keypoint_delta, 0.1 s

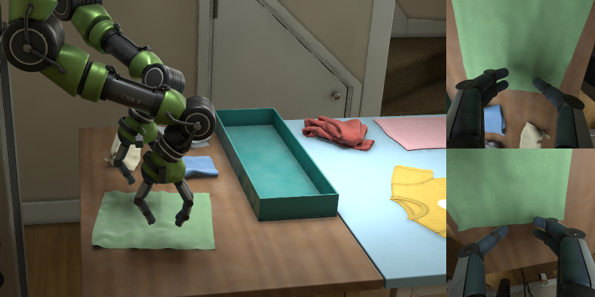R -97 719 1299, 3 100 1, 100 -4 4, 41, tips 0 -29 146, 12 29 146, -12 28 147. L -161 711 1475, 11 99 -5, -99 11 -7, 40, tips 0 29 145, 12 -28 146, -12 -28 147. Base. Camera 788, 1 39 92, 100 -4 0

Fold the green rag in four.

R483511500500498498491500498t500500500i500500500m500500500 L526511531478498509488505507t500500500i500500500m500500500 B500500500
